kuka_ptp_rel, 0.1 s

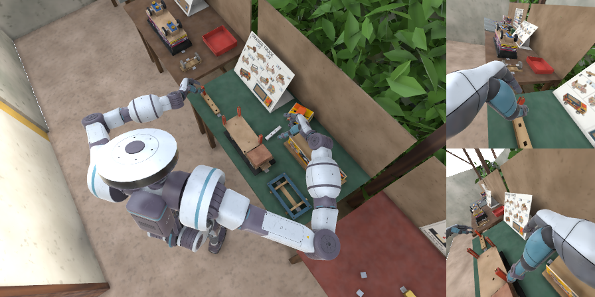R joints -2 68 11 110 107 -45 16, 567 -397 239, 1 76 -64, 100 0 1, 79, tips 21 -10 153, 22 125 154, 8 54 93. L joints 58 49 -66 109 7 -60 133, 761 164 136, 52 -53 -67, -71 -71 2, 21, tips 21 -29 153, 22 -87 155, 9 -54 93. Torso joints 542. Base. Camera -184 -426 1574, 37 20 -91, 30 -95 -9

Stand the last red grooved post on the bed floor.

R: GRIP(79.7)
L: PTP_REL {A1 -0.07, A2 -0.14, A3 0.11, A4 -0.04, A5 0.05, A6 -0.73, A7 0.15}
L: GRIP(21.0)
